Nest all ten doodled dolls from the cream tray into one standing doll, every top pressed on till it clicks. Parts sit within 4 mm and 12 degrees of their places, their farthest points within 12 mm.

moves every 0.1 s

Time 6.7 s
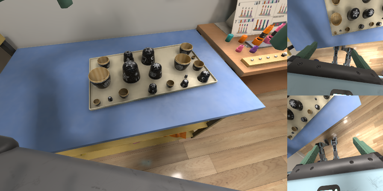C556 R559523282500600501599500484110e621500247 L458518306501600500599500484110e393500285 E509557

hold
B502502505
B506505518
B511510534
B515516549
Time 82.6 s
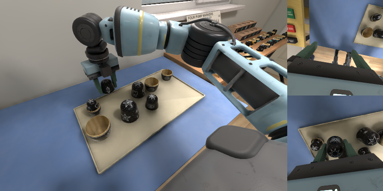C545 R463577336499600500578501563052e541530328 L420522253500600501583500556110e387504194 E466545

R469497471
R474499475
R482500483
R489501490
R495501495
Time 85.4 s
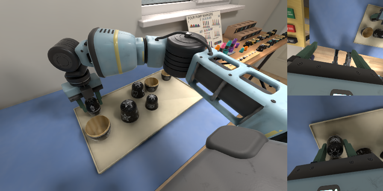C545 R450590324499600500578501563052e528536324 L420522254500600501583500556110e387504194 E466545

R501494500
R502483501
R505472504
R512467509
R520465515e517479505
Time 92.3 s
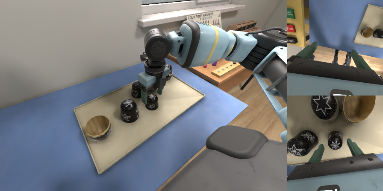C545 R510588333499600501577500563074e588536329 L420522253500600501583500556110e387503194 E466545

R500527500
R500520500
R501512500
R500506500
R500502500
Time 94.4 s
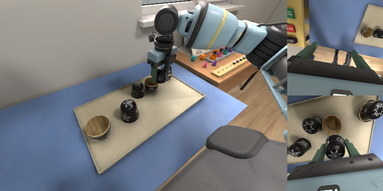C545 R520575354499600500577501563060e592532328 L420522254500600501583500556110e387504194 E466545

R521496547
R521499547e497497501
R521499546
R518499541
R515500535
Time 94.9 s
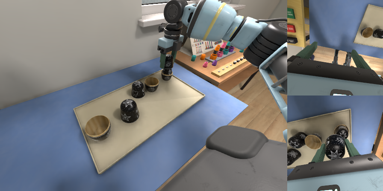C545 R531573379499600500577500563060e590531328 L420522253500600501583500556110e387503194 E466545

R511500524
R506500514
R502500507
hold
R500500500
hold
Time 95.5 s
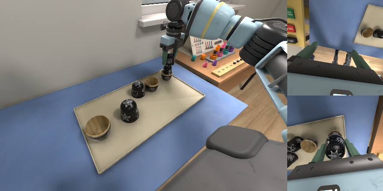C545 R534573384499600501577500563060e588531329 L420522253500600501583500556110e387503194 E466545

R500501500
R500505500501500501500
R500510499502500502500
R501515498504500504500
R501518498506500505500
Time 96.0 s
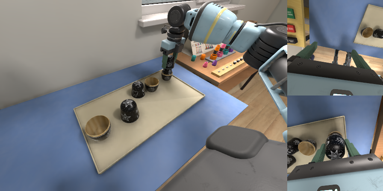C545 R534578384495600506577500563060e591534328 L420522253500600501583500556110e387503194 E466545

R501520499505500504500
R501519499
R500515499500500501500
R500510500e502500499
R499506502
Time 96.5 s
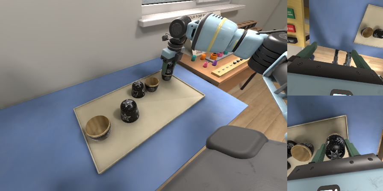C545 R534586383492599509577500563060e596537327 L420522253500600501583500556110e387503194 E466545

R497503504498500498500
R498502502495500496500
R499503500493500494500
R500504499495500495500
R501505499
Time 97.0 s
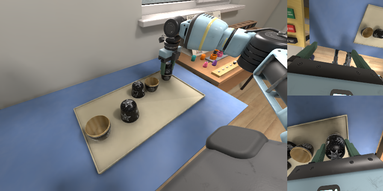C545 R533587384499600501577500563060e589537329 L420522253500600501583500556110e387503194 E466545

R501507499
R501508500
hold
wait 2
R501502499
R501496499
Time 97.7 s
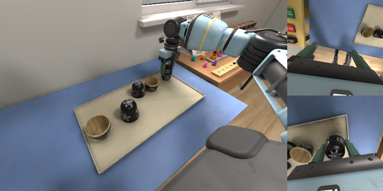C545 R533587384499600502577500563060e589537329 L420522253500600501583500556110e387503194 E466545

R500487499
R497477498500499500500
R492471493500496500500
R487468487500493500500
R480474479500489500500e497487499
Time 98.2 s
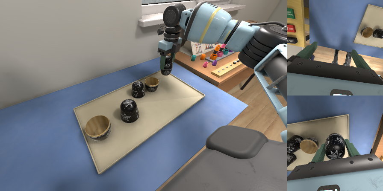C545 R530575381499600501574500568060e588533329 L420522253500600501583500556110e387503194 E466545

R475483473500485500500
R472492471500484500500
R471498471500484500500
R475502474500486500500
R479501478500488501500
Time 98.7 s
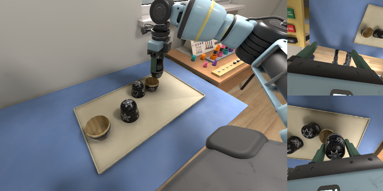C545 R516571366500600502551499586060e584530330 L420522253500600501583500556110e387503194 E466545

R485501485500491501500e494496501
R491501491500495500500e497497500
R496500496
hold
hold
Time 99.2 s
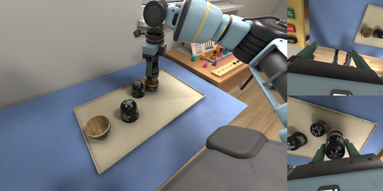C545 R511572361499600502544499590060e582530330 L420522253500600501583500556110e387503194 E466545

R500505500
R500512500
R501520500499500500500
R500524500
R500521500
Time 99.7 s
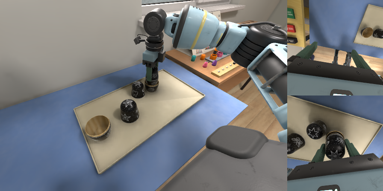C545 R511580361499600501544500590060e583534330 L420522253500600501583500556110e387503194 E466545

R500516500
R501511500
R501507500
hold
hold
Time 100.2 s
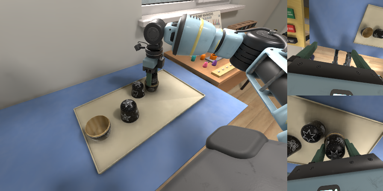C545 R511585361499600501544500590060e583536331 L420522253500600501583500556110e387503194 E466545

hold
R500500500500500500510
hold
hold
hold
R500496500
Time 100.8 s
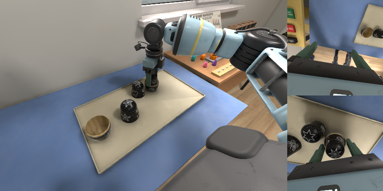C545 R511585361499600501544500590070e583536331 L420522253500600501583500556110e387503194 E466545

R500489500
R498478499500499500513e499488499
R497464499e496482499
R495460498500498500500e491482500
R490466495500495500500
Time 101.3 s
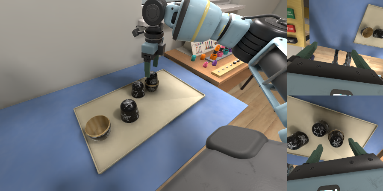C545 R510571361499600501542500591083e581529330 L420522253500600501583500556110e387503194 E466545

R484482492500493500500
R479501489500491500500
R476516488500489499500
R475524488500488499500
R478524489500490500500
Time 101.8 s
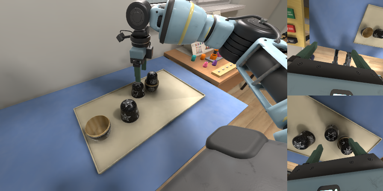C545 R497574354500600501523499597083e572530332 L420522253500600501583500556110e387503194 E466545

R486517492500494501500
R493508496500497501500
R497503499
hold
R500500500
hold
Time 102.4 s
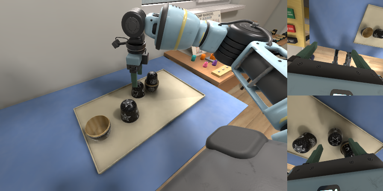C545 R494577352499600501519499598083e569532332 L420522253500600501583500556110e387503194 E466545

R500503500
R500509500
R500518500e502503500
R500527500
R500532500
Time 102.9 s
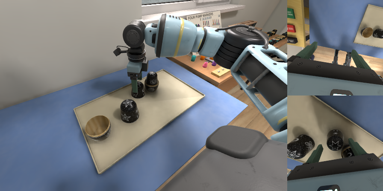C545 R494587353499600501519499598083e570535332 L420522253500600501583500556110e387503194 E466545

R501533500
R501527500
R500518500
R500510500
hold
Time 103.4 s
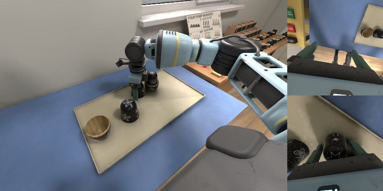C545 R494598353499600501519499598083e570541333 L420522253500600501583500556110e387503194 E466545

R500501500
R500500500500500500474
hold
hold
hold
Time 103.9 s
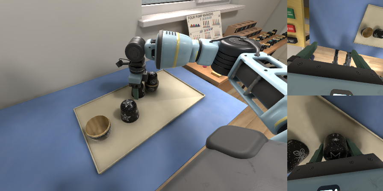C545 R494598353499600501519499598069e570541333 L420522253500600501583500556110e387503194 E466545

hold
hold
R500493500
R500484500
R500471500
R500460501e499479499
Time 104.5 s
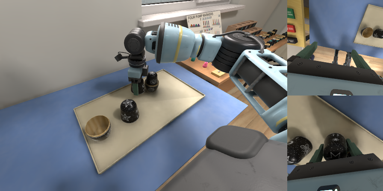C545 R494588353498600501519499598069e570538332 L420522253500600501583500556110e387503194 E466545

R502453502
R506453503
R515464507
R523477512
R529490515
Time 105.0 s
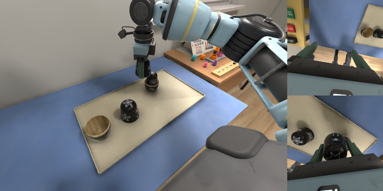C545 R502569357499600501519499598069e574529331 L420522253500600501583500556110e387503194 E466545

R530498515
R524501511e518499497
R515501507
R506500503
R502501501
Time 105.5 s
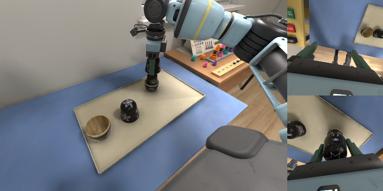C545 R511569361499600501519499598069e582529330 L420522253500600501583500556110e387503194 E466545

hold
hold
R500505500500499501500
R500512500500499503500
R501518500501500506500
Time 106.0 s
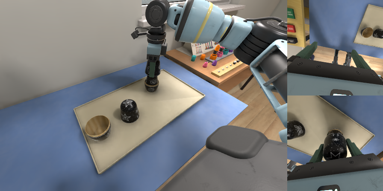C545 R511573361496600501518500598069e584531330 L420522253500600501583500556110e387503194 E466545

R503522499502500507500
R502524499501500506500
R501523500
R500517501
R499510500
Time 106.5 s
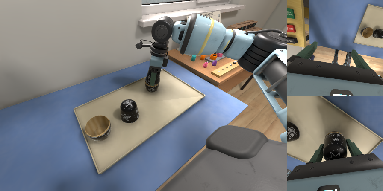C545 R512584361489599502518500598069e589537329 L420522253500600501583500556110e387503194 E466545

R497506500
R496503501500500498500
R497502501499500494500
R500503500499500491500
R501504500499500494500
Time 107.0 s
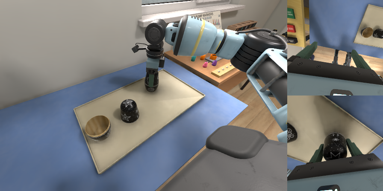C545 R511586361497600501518500598069e584537330 L420522253500600501583500556110e387503194 E466545

R501505500500500498500
R501506500
R501508500
hold
hold
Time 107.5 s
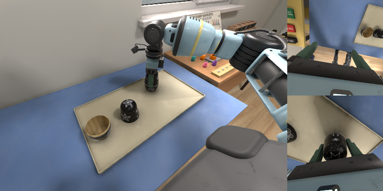C545 R511586361498600501518499598069e583537331 L420522253500600501583500556110e387504194 E466545

R501501500e500496500
R501495500
R500485499
R498474497
R495465494
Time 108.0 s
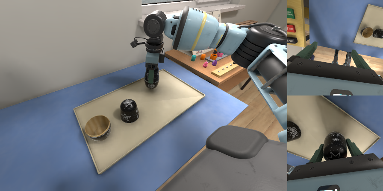C545 R511578360499600501518499598069e583534330 L420522253500600501583500556110e387503194 E466545

R492458490
R486460483e487481500
R482467477e485482500
R477476471e484485500
R472484465
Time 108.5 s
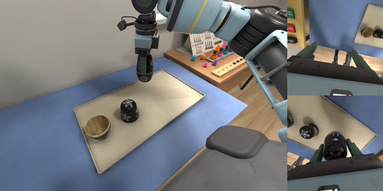C545 R501560348499600501518499598069e576525330 L420522253500600501583500556110e387503194 E466545

R470492462
R468499459
R468504459e473496501
R468507459e472496499
R468509459e470497498
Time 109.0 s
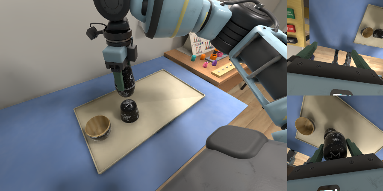C545 R483561325499600501518499598069e562522330 L420522253500600501583500556110e387503194 E466545

R468510460e468500497
R468510460e466500495
R469510460e465499493
R473508464e468499492
R478507471e472500492
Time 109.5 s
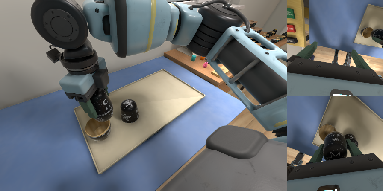C545 R467567304499600501518499598069e543521327 L420522253500600501583500556110e387503194 E466545

R484505480
R490503488
R496500495
hold
R500500500
hold
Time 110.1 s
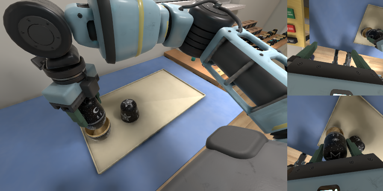C545 R463568299499600501518499598069e537521325 L420521253500600501583500556110e387503194 E466545

hold
hold
R500506500
R500514500
R500522500
R500526500
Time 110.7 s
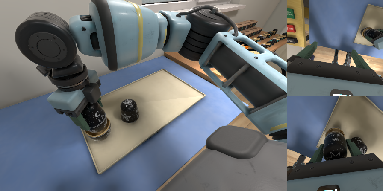C545 R463574299499600501518499598069e537524326 L420521253500600501583500556110e387503194 E466545

R501524500
R500518500500500501500
R500512500e502503501
R500508500
hold
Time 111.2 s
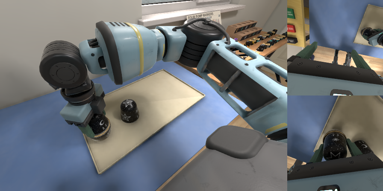C545 R463583299498600501518499598069e537529327 L420522253500600501583500556110e387503194 E466545

hold
hold
hold
R500500500500500500510
hold
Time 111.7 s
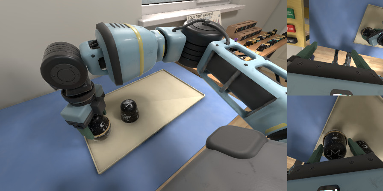C545 R463584299498600501518500598079e537529327 L420522253500600501583500556110e387503194 E466545

hold
hold
R500497500
R500491500
R501481500
R501470501
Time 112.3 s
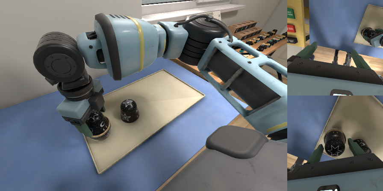C545 R463578299498600501518500598079e537527327 L420522253500600501583500556110e387503194 E466545

R504466505500500500514
R510468509500499500500
R517478514500498499500e517489503
R523492520500497499500e525495506
R528504525500497500500
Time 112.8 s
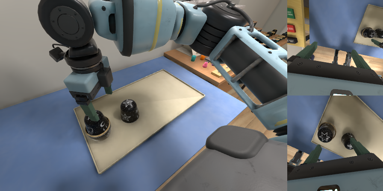C545 R472566307498600501515499599093e545522328 L420522253500600501583499556110e387504194 E466545

R531514527500497500500
R530518526500497499500
R526517522500497499500
R519513517
R512508510500499500500
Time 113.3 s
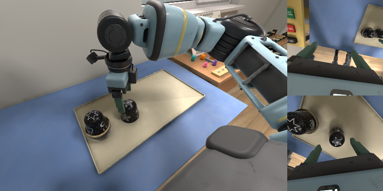C545 R486574319499600501510500600093e562528332 L420522253500600501583500556110e387504194 E466545

R507504505
hold
hold
hold
hold
R500507501e500500500
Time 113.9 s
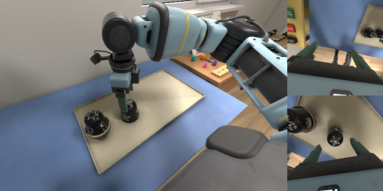C545 R487575320499600501510500600093e564529332 L420522253500600501583500556110e387503194 E466545

R499516501e501505501
R500526500e499510501
R500533500
R500536500
R500535500
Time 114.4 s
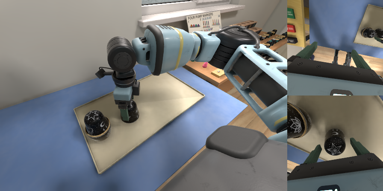C545 R487590320499600501510500600093e564536333 L420522253500600501583500556110e387504194 E466545

R500526500
R500516500
R500507500
R500502500
hold
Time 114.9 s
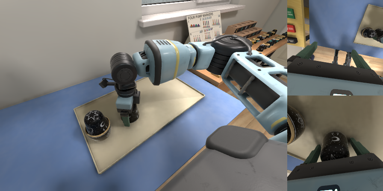C545 R487598320499600501510499600093e564540333 L420522253500600501583500556110e387503194 E466545

R500500500500500500473
hold
hold
hold
hold
hold
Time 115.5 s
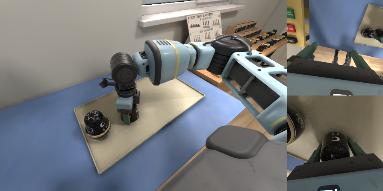C545 R487598320499600501510499600079e564540333 L420522253500600501583500556110e387504194 E466545

R500494500
R500485499
R499471499e497482499
R497460499
R494453496
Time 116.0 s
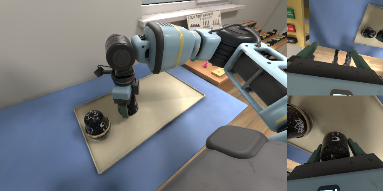C545 R486583319499600501510499600079e563533332 L420522253500600501583500556110e387503194 E466545

R490452492
R485457486
R479466481e475480494
R472479476500499500500e467483492
R468491472e463490491
